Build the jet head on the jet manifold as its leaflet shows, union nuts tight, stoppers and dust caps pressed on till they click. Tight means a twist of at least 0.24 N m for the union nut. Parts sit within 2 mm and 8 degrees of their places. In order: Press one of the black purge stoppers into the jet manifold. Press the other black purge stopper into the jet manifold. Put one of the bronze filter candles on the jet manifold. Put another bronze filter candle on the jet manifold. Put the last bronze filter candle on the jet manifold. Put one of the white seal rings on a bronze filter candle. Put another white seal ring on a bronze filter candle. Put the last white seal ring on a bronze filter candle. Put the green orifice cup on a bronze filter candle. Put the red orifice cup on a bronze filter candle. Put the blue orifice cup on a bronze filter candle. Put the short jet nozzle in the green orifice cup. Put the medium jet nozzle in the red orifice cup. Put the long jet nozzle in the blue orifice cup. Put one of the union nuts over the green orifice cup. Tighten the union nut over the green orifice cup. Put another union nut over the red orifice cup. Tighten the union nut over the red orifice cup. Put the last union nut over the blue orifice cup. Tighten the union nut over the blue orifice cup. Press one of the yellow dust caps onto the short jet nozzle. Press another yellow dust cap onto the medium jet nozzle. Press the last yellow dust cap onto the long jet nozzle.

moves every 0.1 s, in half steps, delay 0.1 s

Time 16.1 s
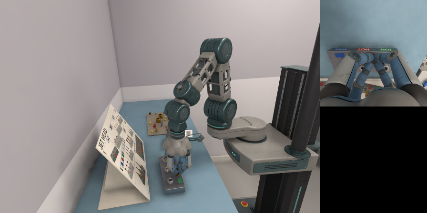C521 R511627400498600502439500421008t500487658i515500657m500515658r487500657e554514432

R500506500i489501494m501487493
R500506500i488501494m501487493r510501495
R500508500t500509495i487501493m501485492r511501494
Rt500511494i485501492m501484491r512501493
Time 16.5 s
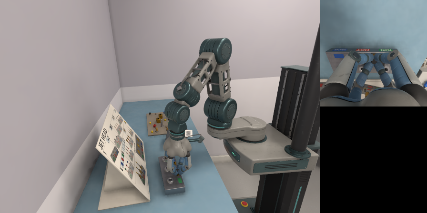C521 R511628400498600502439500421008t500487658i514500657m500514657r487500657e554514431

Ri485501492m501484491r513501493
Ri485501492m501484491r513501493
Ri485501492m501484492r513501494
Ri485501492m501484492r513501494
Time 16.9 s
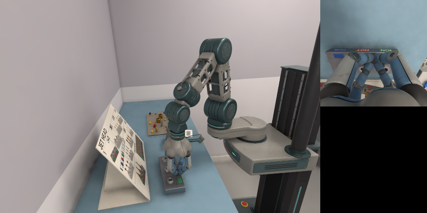C521 R511628400498600502439500421008t500487658i514500657m500514657r487500656e554514431

R500500500i485501492m501484492r513501494
R500494500i485501492m501484491r513501493
R497494500i485501492m501483491r513501493
Rt500508496i489501494m501487493r509501495
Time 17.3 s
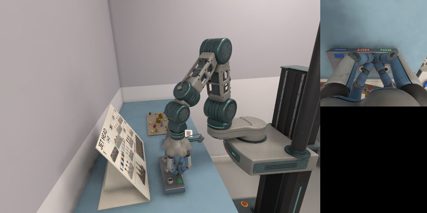C521 R511628400498600502439500421008t500487658i514500657m500515657r487500657e554514432

R497504500i489501495m501488494r509501496
R500506500i489501495m501487494r509501496
R500508500i489501495m501487494r509501496
R500508500i488501494m501487493r510501495
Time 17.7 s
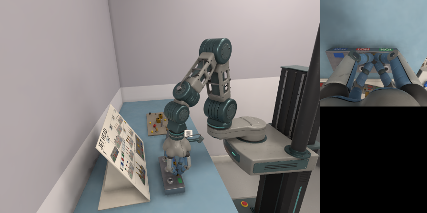C521 R510628400498600502439500421008t500487658i514500657m500515658r487500657e554514431

R500508500t500509496i487501493m501485492r511501494
Rt500510495i486501492m501484491r513501493
R500508500t500511495i485501492m501483491r513501493
Ri485501492m501484491r513501493
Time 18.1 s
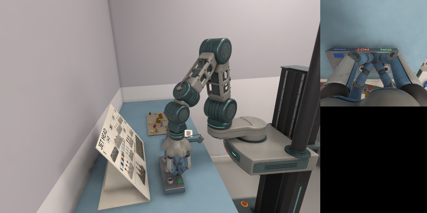C521 R510628400498600502439500421008t500487658i514500657m500514657r487500657e554514431

Ri485501492m501484491
R500506500i485501492m501484491
R500498500
R500494500
R503496500t500510495i487501493m501485492r512501494
R506498500t500508496i490501495m501488494r509501495
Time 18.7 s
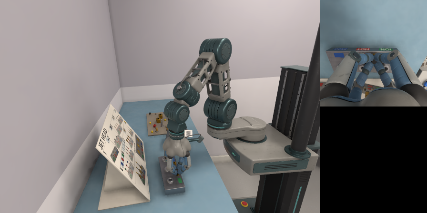C521 R510628400498600502439500421008t500487658i514500657m500514657r487500657e554514432

R503504500i490501495m501488494r509501495
R500506500i490501495m501488494r509501495
R500508500i490501495m501487494r509501495
R500508500
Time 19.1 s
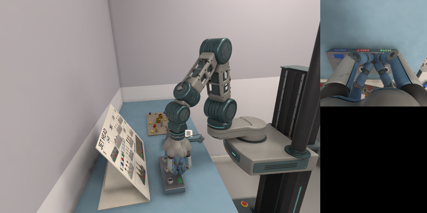C521 R511628400498600502439501421008t500487658i515500657m500515657r487500657e554514431

Rt500509496i488501494m501486493r511501495
Rt500508496i489501495m501487494r509501496
Ri490501495m501487494r509501496
Ri490501495m501487493r509501495
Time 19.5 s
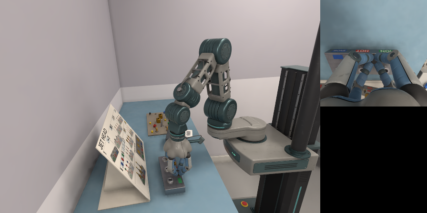C521 R511629400498600502439500421008t500487658i515500657m500515658r487500657e553514431

Ri489501495m501487493r509501495
R500502500
R500504500
R500506500
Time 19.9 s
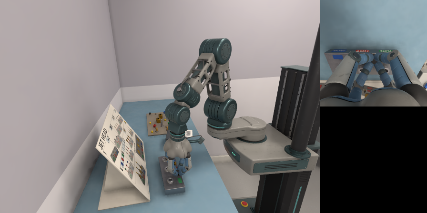C521 R511629400498600502439500421008t500487658i515500658m500515658r487500657e553514431

R500508500i489501494m501487493r510501495
R500512500t500510495i487501493m501485492r512501494
R500514500i486501493m501484491r513501493
R500514500t500511495i486501493m501483491r514501493
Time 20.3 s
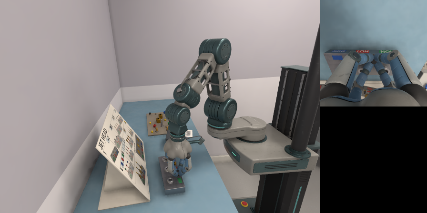C521 R511630400498600502439500421008t500487658i514500657m500514658r487500657e553515430

Ri486501493m501483491r514501493
Rt500511494i485500492m500484491r514500492
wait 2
R500508500t500507497i491500496m500490496r508500496
R500502500t500501500i499500500m500498500r501500500
R500502500t500498500i502500500m500502500r498500500
Rt500496500i504500500m500504500r496500500
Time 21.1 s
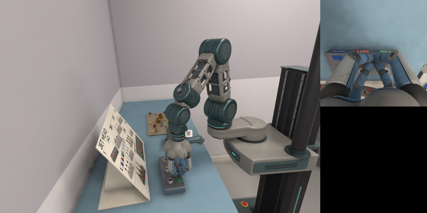C521 R511630400498600502439500421009t500487658i515500657m500515658r486500657e553515431

Rt500491499i508500499m500507499r493500499
Rt500491499i508500500m500508499r492500500
Rt500495500i504500501m500504500r496500501
Ri501500501m500501500
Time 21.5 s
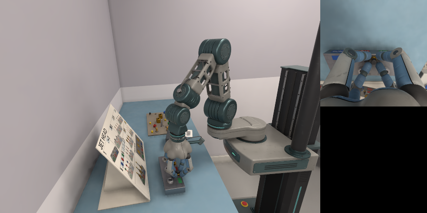C521 R511630400498600502439500421025t500478657i522500657m500522657r479500657e553515430

Ri499500500
Rt500501500m500499500
hold
R500494500
R500482500
R500468503
R500454506
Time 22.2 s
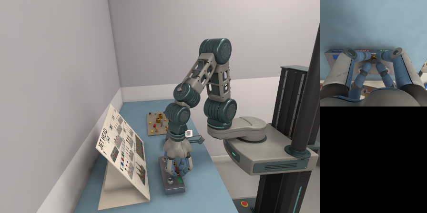C521 R511629400498600502439500421024t500478658i521500657m500522657r479500658e554514431

R494446521
R489446546
R484454574
R480468594
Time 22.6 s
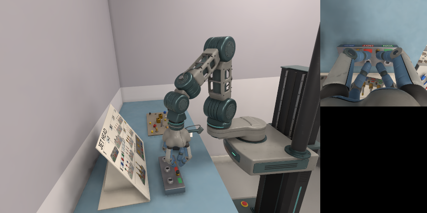C521 R510618405498600502439500421024t500479658i521500657m500522657r479500658e560513439

R478480603
R476488607
R477492609499502498500
R477496609
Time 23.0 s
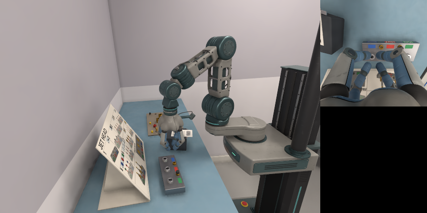C521 R505613426498600502439500421024t500478658i521500657m500522657r479500658e565513450

R477498609
R476500607
R476500607
R476500607
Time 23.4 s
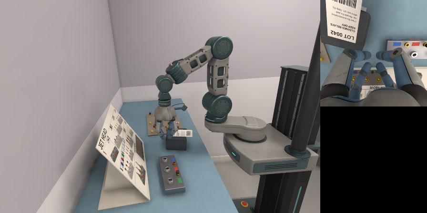C521 R500612449499600501439500421024t500479658i521500657m500522657r479500658e564513458

R476500607
R476500607
R477500609
R477500609500502500500
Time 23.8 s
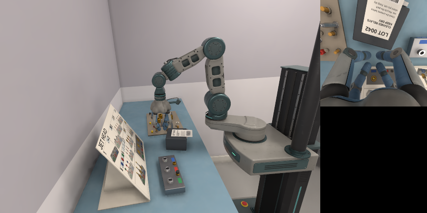C521 R495612472499600501439500421024t500478658i521500657m500522657r479500658e559513466

R476500607
R476500607
R476500607
R477500609
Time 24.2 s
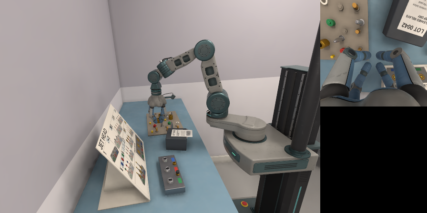C521 R490612494500600500438500421024t500479658i521500657m500522657r479500658e553516475

R477500609
R476500607
R478502606500502500500
R478502606
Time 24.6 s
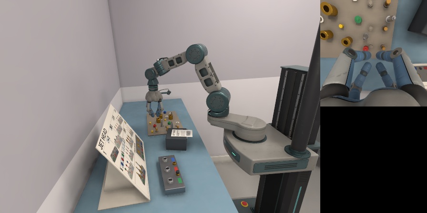C521 R485612518499600500438500421024t500479658i521500657m500522657r479500658e545521487

R476500607
R477500609
R476502607
R475502609
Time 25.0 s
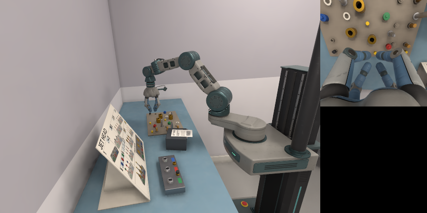C521 R480612540500600499438500422024t500479658i521500657m500522657r479500658e538531501

R475504606505502506500
R478506600515502514500
R482506589518500518500
R484506577518500518500
